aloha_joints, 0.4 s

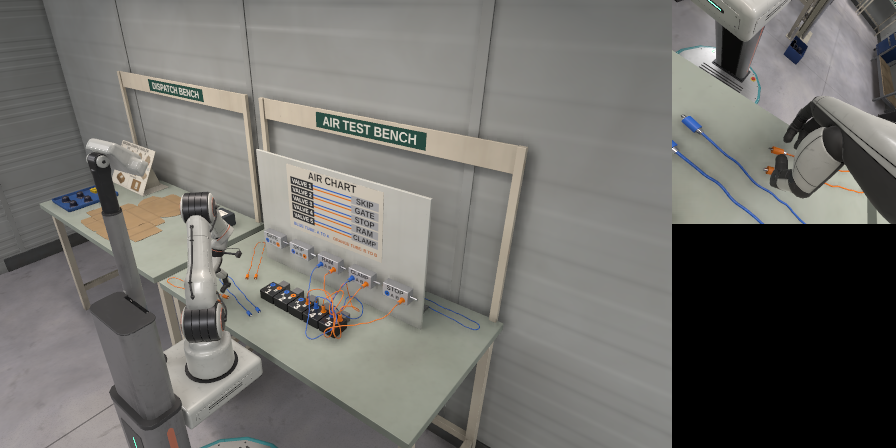R joints -46 27 107 -139 -70 55, 360 370 888, 27 3 -96, -96 8 -26, 13, tips 24 42 154, 24 92 156, 9 61 105, -14 57 94, -31 55 85. Torso joints 547. Base. Camera -538 -1063 2063, 67 58 -46, 64 -77 -2
[-0.798, 0.472, 1.872, -2.429, -1.224, 0.968, 0.10, 0.024, 0.042, 0.154, 0.024, 0.092, 0.156, 0.009, 0.061, 0.105, -0.014, 0.057, 0.094, -0.031, 0.055, 0.085, 0.547, 0.000, 0.000, 0.000]

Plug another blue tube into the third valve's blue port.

[-0.798, 0.572, 1.787, -2.515, -1.488, 1.028, 0.10, 0.024, 0.042, 0.154, 0.024, 0.091, 0.156, 0.009, 0.062, 0.105, -0.014, 0.057, 0.094, -0.030, 0.055, 0.085, 0.547, 0.000, 0.000, 0.000]
